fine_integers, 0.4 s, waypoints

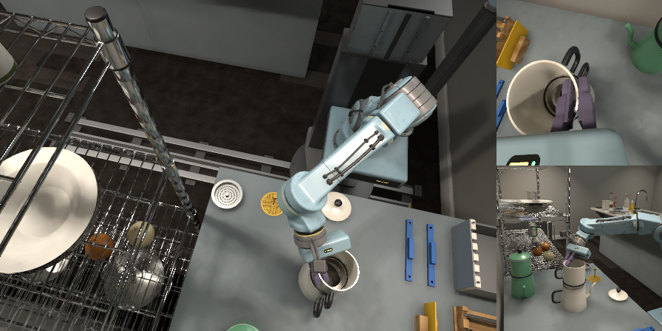R 669 -134 189, 67 40 -63, 50 -86 -1, 7. Camera 799 -265 918, -44 -10 -89, -23 97 0
66877,-13411,18894,-25501,-6794,-12108,685

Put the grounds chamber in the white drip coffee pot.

66857,-13381,17313,-25484,-6782,-12078,0
